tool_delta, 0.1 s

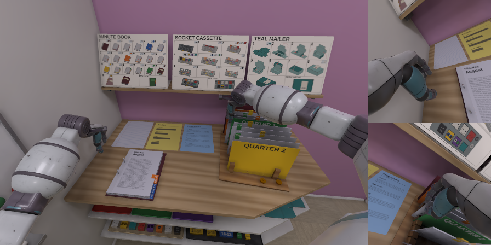R 276 530 835, 0 100 1, 21 -1 98, 14, tips 22 40 153, 34 75 154, 9 75 154. L -430 578 648, -1 100 6, 25 6 -97, 52, tips 21 -22 153, 30 -94 154, 6 -94 154. Base. Head -26 34. Camera 735, 0 56 83, 100 0 0

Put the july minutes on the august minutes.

R500500500500500500497t500503500i500498500m500497500 L500500500500500500501t500500500i500500500m500500500 B500500500
